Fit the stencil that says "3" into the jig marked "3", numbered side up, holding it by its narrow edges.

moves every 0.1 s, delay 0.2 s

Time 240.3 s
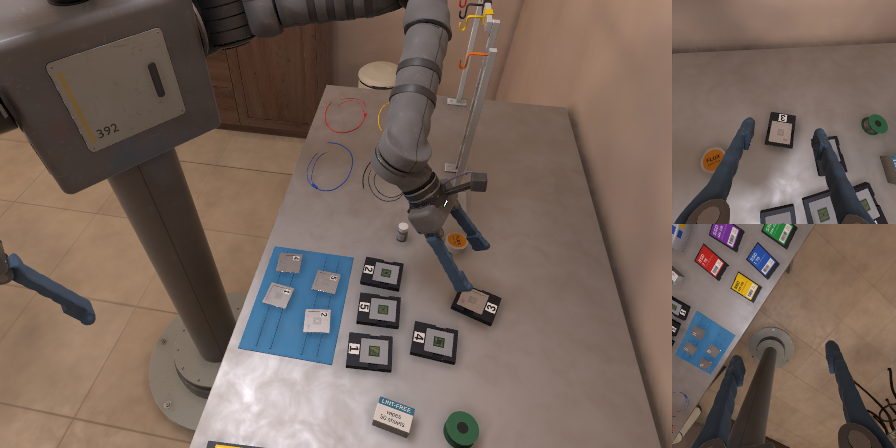C549 R411616305500600500418500443124e329563299 L562666368556577469451501413090e538576461

hold
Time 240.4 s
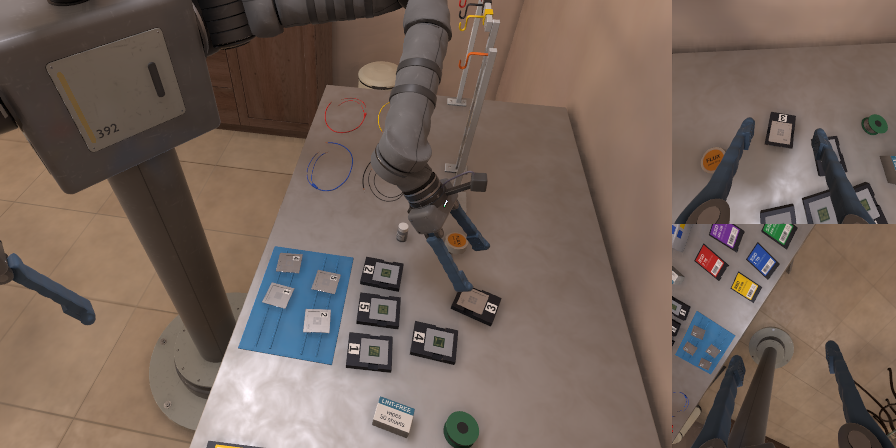C549 R411616305500600500418500443124e329563299 L562666368556577469451501413090e538576461

done
